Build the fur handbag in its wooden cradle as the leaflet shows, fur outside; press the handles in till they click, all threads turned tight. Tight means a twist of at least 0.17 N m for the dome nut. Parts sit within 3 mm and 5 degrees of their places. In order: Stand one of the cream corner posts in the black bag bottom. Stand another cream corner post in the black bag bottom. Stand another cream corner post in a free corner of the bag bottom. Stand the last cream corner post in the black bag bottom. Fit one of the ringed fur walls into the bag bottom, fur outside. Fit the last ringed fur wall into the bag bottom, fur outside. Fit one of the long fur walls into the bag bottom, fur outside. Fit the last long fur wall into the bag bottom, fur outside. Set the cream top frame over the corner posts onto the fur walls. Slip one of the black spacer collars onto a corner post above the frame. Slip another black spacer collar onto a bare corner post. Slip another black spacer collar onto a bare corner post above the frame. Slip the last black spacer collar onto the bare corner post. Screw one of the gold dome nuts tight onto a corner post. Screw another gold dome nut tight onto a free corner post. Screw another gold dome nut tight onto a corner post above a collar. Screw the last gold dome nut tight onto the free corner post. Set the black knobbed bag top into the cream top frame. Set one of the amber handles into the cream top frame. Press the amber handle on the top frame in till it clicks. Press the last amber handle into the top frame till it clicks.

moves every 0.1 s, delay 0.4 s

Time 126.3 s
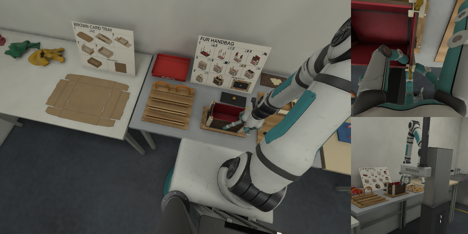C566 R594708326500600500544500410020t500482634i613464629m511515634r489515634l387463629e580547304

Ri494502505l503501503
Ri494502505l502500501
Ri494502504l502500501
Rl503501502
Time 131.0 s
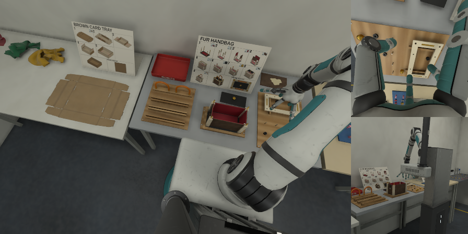C566 R647700357499600500581501558101t500441646i613464629m534548647r466548647l390465632e599563306

R513516508501487499500t500489501m507510500r493510500
R505508503501495499500t500492500m506508499r494508499
R500502500t500495500
Rm501502500r499502500
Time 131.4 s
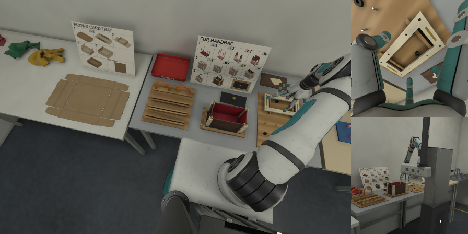C566 R666712368499600499534501594130t500427647i613464629m543559647r457559647l390465632e609586312

hold
hold
hold
hold
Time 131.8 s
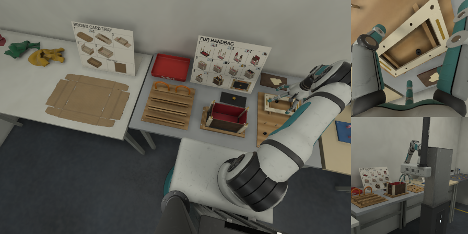C566 R670717370500600500522500597154t500415647i613464629m550569646r450569646l390465632e611593313

R498499500
hold
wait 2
R499504499
R499510499
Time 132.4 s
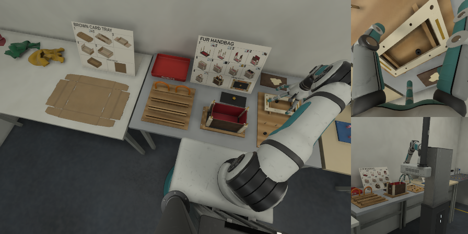C566 R670717370500600500523500597156t500414647i613464629m550570647r450570647l390465632e611593313

R499517499
R499521499
R499518499
R499512499
